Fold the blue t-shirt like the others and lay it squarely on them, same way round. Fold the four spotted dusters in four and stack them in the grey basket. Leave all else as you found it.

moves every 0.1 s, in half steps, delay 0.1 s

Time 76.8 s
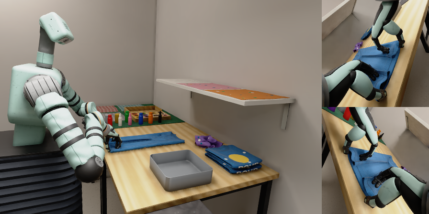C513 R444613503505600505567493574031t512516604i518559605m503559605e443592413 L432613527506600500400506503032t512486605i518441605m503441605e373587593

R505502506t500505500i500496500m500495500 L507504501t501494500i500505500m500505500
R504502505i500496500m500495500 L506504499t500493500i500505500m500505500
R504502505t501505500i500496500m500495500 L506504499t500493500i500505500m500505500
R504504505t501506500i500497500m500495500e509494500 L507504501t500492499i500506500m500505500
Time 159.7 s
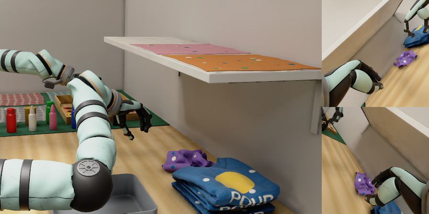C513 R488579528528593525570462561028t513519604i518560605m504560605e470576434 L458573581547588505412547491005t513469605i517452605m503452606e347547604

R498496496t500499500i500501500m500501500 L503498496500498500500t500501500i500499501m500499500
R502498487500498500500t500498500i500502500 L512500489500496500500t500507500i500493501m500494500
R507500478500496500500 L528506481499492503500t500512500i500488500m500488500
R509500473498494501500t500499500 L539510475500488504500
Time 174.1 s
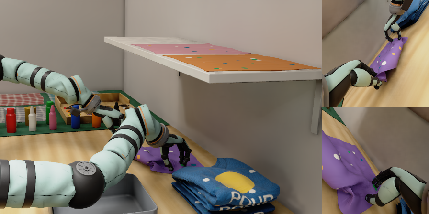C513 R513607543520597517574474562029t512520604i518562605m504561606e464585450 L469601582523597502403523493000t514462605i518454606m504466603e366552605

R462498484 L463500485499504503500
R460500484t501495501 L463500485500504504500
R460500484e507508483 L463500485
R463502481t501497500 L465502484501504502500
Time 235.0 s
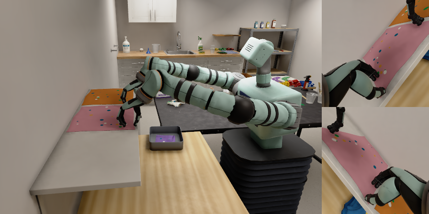C522 R465593488495600500403495478028t513519605i518559605m503559605e542569545 L470593436495600500600505501028t512481604i518441605m503441605e564567411

R503508503 L501508502
hold
L498508501
hold
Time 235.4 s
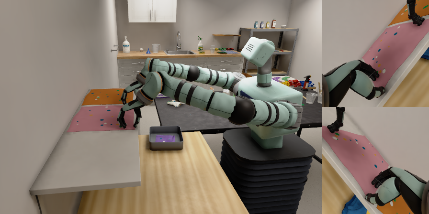C522 R465594488495600499403495478026t513521604i518559605m503559605e542569544 L471593436495600500600505501026t512479604i518441605m503440605e564567411

Lt501503501
R498506501t500504500i500495500m500495500 L497506500t501497501i500504500m500505500
R496502501 L496504501
Rt500504500i500495500m500495500 L494504502i500504500m500505500
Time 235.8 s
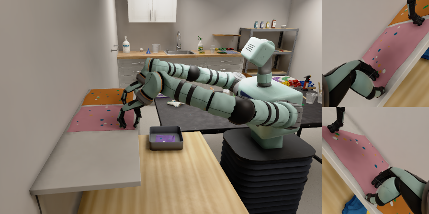C522 R465594488495600499403495478023t513521604i518557605m503557605e542569543 L471593436495600500600505501024t513479604i518442605m504443606e564567411

R494502500t500504500i500494500m500495500 L493504501t500494500i500504500m500506500
R493502501t500504500i500495500m500495500 L493504501i500504500m500505500
R494502500t500504500i500494500m500495500 Lt500492499i500505500m500506500
R496502501t500505500i500494500m500495500 L494504500t500492499i500505500m500506499
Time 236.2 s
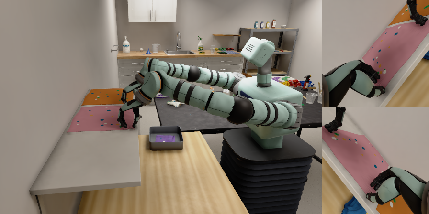C522 R464593488495600499403495478014t513524605i518550606m503551605e543569541 L470593436495600500600505501017t512477605i518447605m504449606e563567412

R496502501t500506500i500494500m500495500 L493504501t500492499i500505500m500506499
R496502501t500506500i500494500m500494500 L494504502i500505500m500505500
R496502501t500507500i500494499m500494500 L496504501t501494500i500505500m500504500
R496502501t500507499i500494498m500494499 L496504501t501494500i500505500m500505500
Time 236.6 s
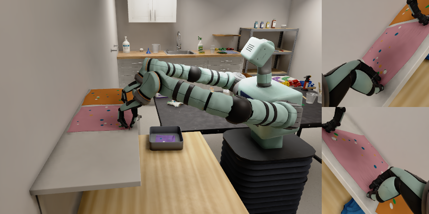C522 R463593488495600499403495478004t512528605i518544606m503545606e544569539 L469593436495600500600505501005t512472605i518453606m504456605e562568413

Rt500508499i500495498m500494499 Lt501494500i500506500m500505500
Rt500508499 Lt500492499i500506499m500505500
Lt500491499i500506498
Ri500502501m501498499 Lt501488496i499507497m500504498
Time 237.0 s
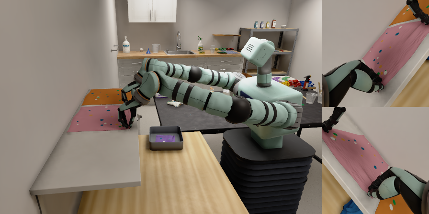C522 R463593488495600499403495478000t512531606i518540604m503541606e544569538 L468593436495600500600505501000t513470606i518457606m503460606e562568414

Rt501513496i499496499m501495498 Lt502480492i498512495m501507496
Rt502520492i498490496m501492496 Lt503474489i497516493m501509495
Rt502524489i498486494m501490495
Lt502474489
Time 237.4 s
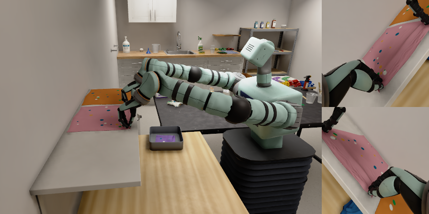C522 R462593488494600499403494478000t512534605i516539604m503540606e544569538 L468593436495600500600505501000t513469606i519459605m505461606e562568414

hold
hold
R504500505 L504502502
R507494505 L507496502
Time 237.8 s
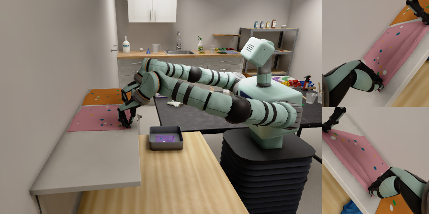C522 R463593487495600499403495478000t511536604i518538604m502540606e544569539 L468593436495600500600505501000t513469606i519459605m505461606e562567413

R515482508500498500500t504522491 L515484503500502500500
R526468509 L525470505
R542470506500496500500 L542468506500504500500
R558482509i498489494 L556480507500506500500e531484465
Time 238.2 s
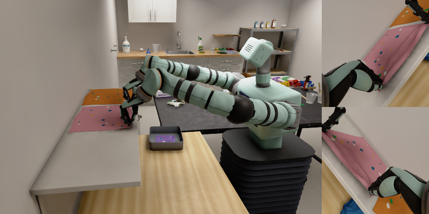C522 R467589488494600500403494476000t511536605i518538604m502540606e542567546 L473589436495600500600505499000t512469606i518461604m505461606e566565409

R564492510499496498500 L563492509500506500500
R564498510499496498500t504522490 L563496509500506500500
R560502509499496498500e497492545 L562500507500506497500
R559500507 L560498509500506497500
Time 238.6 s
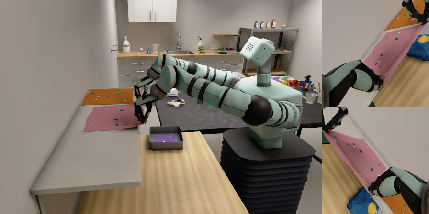C522 R480588490494600499404494474000t511537605i518538604m502540606e541565560 L486588438494600500600506495000t512469606i518461604m505461606e575562399

R562498507500496497500 L562498507499506498500
R563496509 L562496507500506500500
R563498509500496497500 L563498509502506499500
R562502507 L563500509500506497500
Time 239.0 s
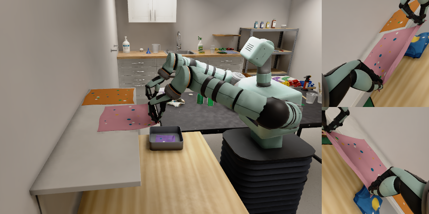C522 R494588491494600499404494471000t511537605i518538604m502540606e542562568 L500589439494600500599506491000t512469606i518461604m505461606e583561392

R561508506500498497500 L560506509499506496500
R559512507502498496500 L559512507500504494500
R558516509502496496500 L558516506500504494500
R556518507 L556518507500506497500
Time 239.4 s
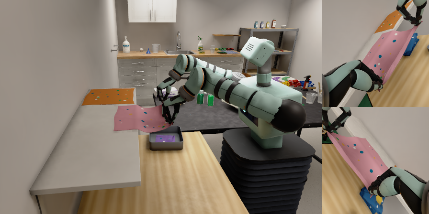C522 R506592492496600499405496469000t511537605i518538604m502540606e543560573 L512592440497600500599503487000t512469606i518461604m505461606e591561387

R556522507502498496500 L556522507500506497500
R555524506502498496500 L555524506499504496500
R553526507502496496500 L553526507499504496500
R552528508 L552528508500506497500
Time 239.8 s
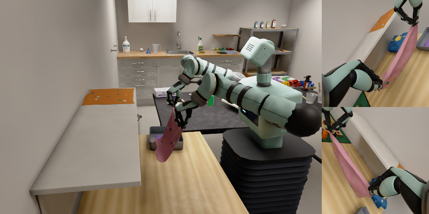C522 R518597493498600500406498467000t511537605i518538604m502540606e544559576 L524598441498600500599502483000t511468605i518463604m505461606e599562383

R549532508502498496500 L549530508499506496500
R548534506500498494500 L548532506500504494500
R548536506500498494500 L546534505500504494500
R545538506500498494500 L545538506499504493500
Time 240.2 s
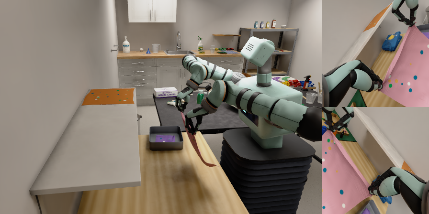C522 R529606494501600501406501466000t511537605i518538604m502540606e544560577 L535605442501600500598499480000t511468605i518463604m505461606e605564380

R536538506503498495500 L538538507498504494500
R531534505503498495500 L531536505499504496500
R522526505 L522526505
R514516504 L514516504500500497500
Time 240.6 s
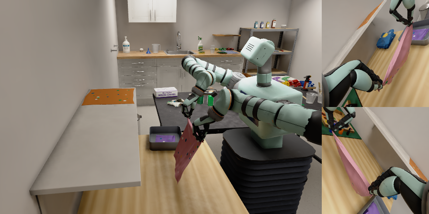C522 R536613495504600502406505465000t511537605i518538604m502540606e543561576 L542613442504600499597496477000t511468605i518463604m505461606e608566379

R508506503 L508506503
L505500503499502498500
R503498503
L501496502
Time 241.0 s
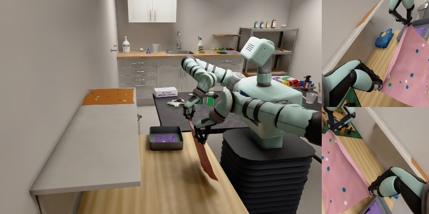C522 R537615495504600502406505465000t511537605i518538604m502540606e543562576 L543615443505600498597494477000t511468605i518463604m505461606e608566378

hold
hold
hold
hold
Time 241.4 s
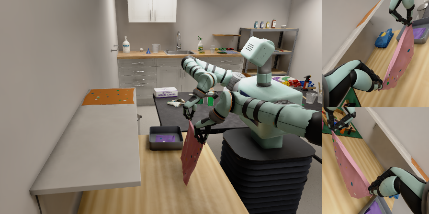C522 R537615495504600502406505465000t511537605i518538604m502540606e543562576 L543615443505600499597494477000t511468605i518463604m505461606e608566378

hold
hold
hold
hold
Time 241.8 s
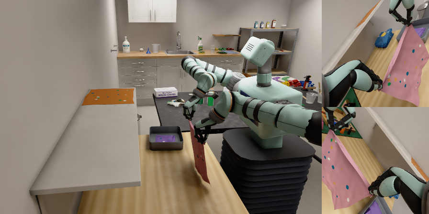C522 R536615495504600502406505465000t511537605i518538604m502540606e543562576 L543615443505600499597494477000t511468605i518463604m505461606e608566378

hold
hold
hold
hold
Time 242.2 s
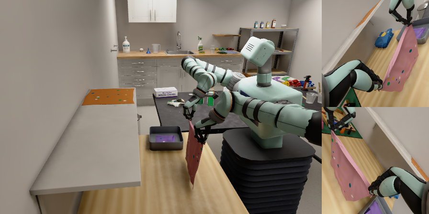C522 R536615495504600502406505465000t511537605i518538604m502540606e543562576 L543615443505600499597494477000t511468605i518463604m505461606e608566378

hold
hold
hold
hold
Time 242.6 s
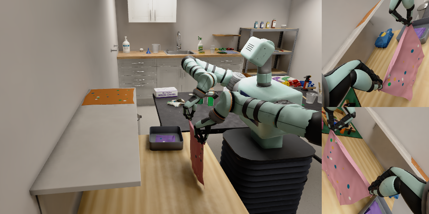C522 R536615495504600502406505465000t511537605i518538604m502540606e543562576 L543615443505600499597494477000t511468605i518463604m505461606e608566378

hold
hold
hold
hold
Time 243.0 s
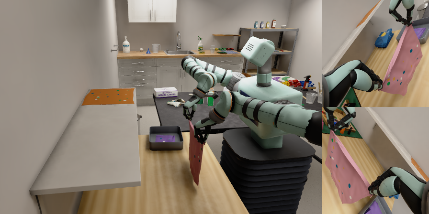C522 R536615495504600502406505465000t511537605i518538604m502540606e543562576 L543615443505600499597494477000t511468605i518463604m505461606e608566378

hold
hold
hold
hold
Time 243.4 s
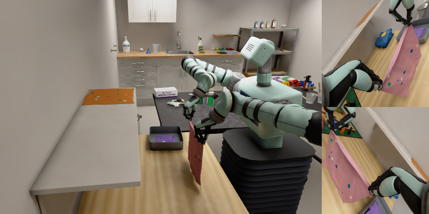C522 R536615495504600502406505465000t511537605i518538604m502540606e543562576 L543615443505600499597494477000t511468605i518463604m505461606e608566378

hold
hold
hold
hold
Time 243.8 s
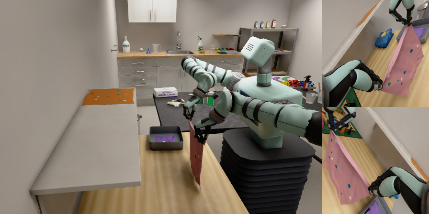C522 R536615495504600502406505465000t511537605i518538604m502540606e543562576 L543615443505600499597494477000t511468605i518463604m505461606e608566378

hold
hold
hold
hold
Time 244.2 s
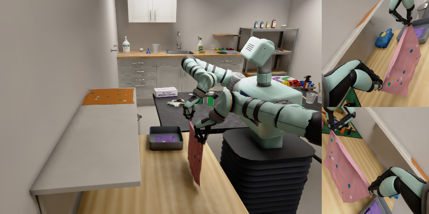C522 R536615495504600502406505465000t511537605i518538604m502540606e543562576 L543615443505600499597494477000t511468605i518463604m505461606e608566378

hold
hold
R498502501 L498502501500498500500
R494508502 L494508502
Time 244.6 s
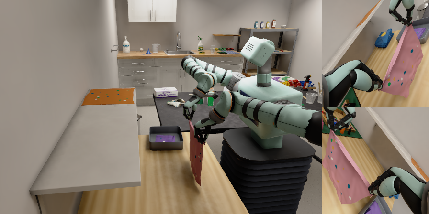C522 R536615495504600502406505465000t511537605i518538604m502540606e542562576 L542615443506600499597494478000t511468605i518463604m505461606e608566378

R486518502 L484518500500496503500
R476524500498500501500 L477524498501494504500
R465524496498500504500 L466522497501494504500e474508507
R456518495498500504500 L454516495498494504500
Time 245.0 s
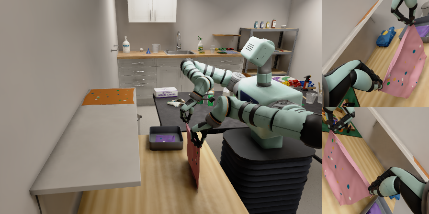C522 R531620494503600502406504465000t511537605i518538604m502540606e541568576 L537620442504600500598496481000t511468605i518463604m505461606e604568379

R449512496498502504500 L449510496498494504500
R448508498497502505500 L449508496501494504500
R451510498497502505500 L451512495502494506500
R452516496498502507500 L454518495501496507500
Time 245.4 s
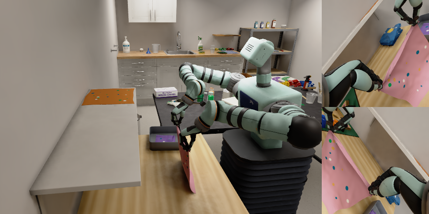C522 R519623493500600501406501466000t511537605i518538604m502540606e539573576 L525623441501600500599499485000t511468605i518463604m505461606e597571381

R456526495498502507500 L458524497500496506500
R462534496497502505500 L462532496500496506500
R466538497497500505500 L465536496499496508500
R470538499498500507500 L470538496499496508500
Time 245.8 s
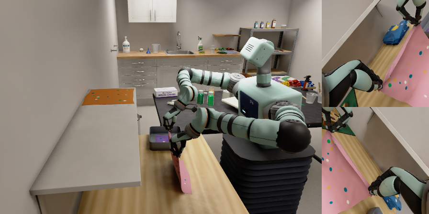C522 R509631492497600499406497467000t511537605i518538604m502540606e538581575 L515631439497600500599503488000t511468605i518463604m505461606e591575383

R476536500 L477538498500496506500
R483534499498502504500 L483534499501496504500
R490524501 L490522501
R496514501 L496512501
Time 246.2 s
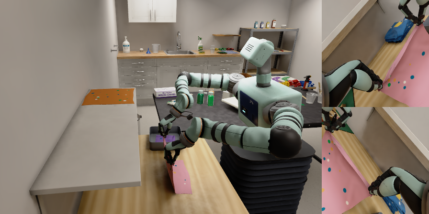C522 R505639491494600499405494468000t511537605i518538604m502540606e537587574 L511639439494600501599506491000t511468605i518463604m505461606e588580384

R500504503498500501500 L498504501
L501500502498500501500
hold
L503496503
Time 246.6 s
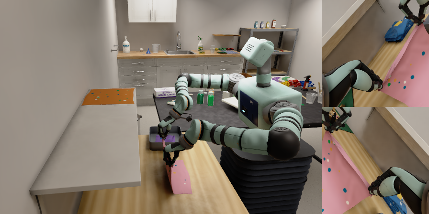C522 R504640491493600498406493468000t511537605i518538604m502540606e537587574 L510640439493600500599507491000t511468605i518463604m505461606e587581384

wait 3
R501496502
hold
hold
R498500501 L498500501
R496504501 L494504500
R489512499500500503500 L487512498500500503500
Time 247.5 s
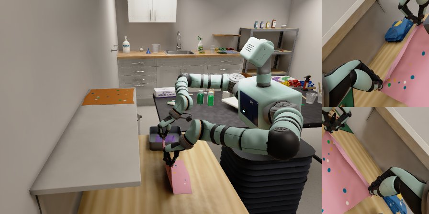C522 R504640491493600498406493468000t511537605i518538604m502540606e537588574 L510640439493600500599507491000t511468605i518463604m505461606e587582384

R483518499498500504500 L482518497
R482526497498500504500 L477526498501500504500
R483532499498500504500 L479532497500500506500
R490536501497500505500 L487536498501498507500e490524506
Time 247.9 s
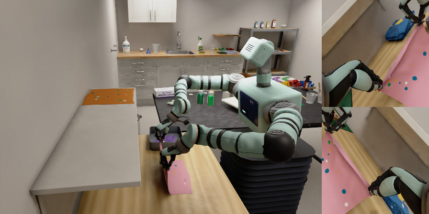C522 R500646490491600498406491468000t511537605i518538604m502540606e537593572 L505646438491600501599509491000t511468605i518463604m505461606e584586385

R498538501497502508500 L497538500499498508500
R515534503498502510500 L515534503499498508500
R531530505497504508500 L531530505501496510500
R539524506497504508500 L536522506501496510500
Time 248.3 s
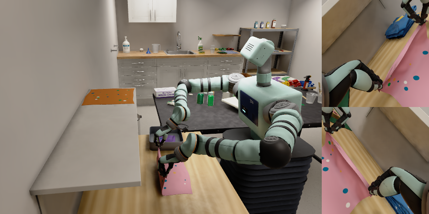C522 R500654490485599496406485469000t511537605i518538604m502540606e538599573 L506654438485599501599515492000t511468605i518463604m505461606e586592384

R542520506498504507500 L539520506501496507500
R541520507498504507500 L541520504500496506500
R541520507498502507500t504520491 L541520504500496506500
R539522506498502507500 L539522506499496508500
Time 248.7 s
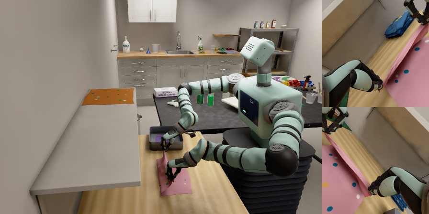C522 R509659491480598494406479473000t511538604i518538604m502540606e539605574 L514660438480598501598520495000t511468605i518463604m505461606e590596382

R539524506498504507500 L539522506499496508500
R539524506498504507500 L539524506499498508500
R539526506499504508500e506532495 L538524504499498508500e515524495
R539526506498504510500e508532493 L536524506501496507500e513524497
